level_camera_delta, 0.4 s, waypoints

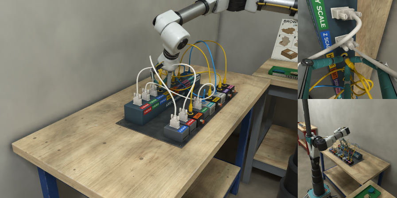R 54 424 1094, -14 82 56, -26 -58 77, 17, tips 0 -19 200, 12 7 201, -11 6 202. Base. Camera 532, 0 41 91, 100 0 0

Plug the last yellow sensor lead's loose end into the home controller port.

R502506498488500496485t500500499i491499498m509499497 B500501500
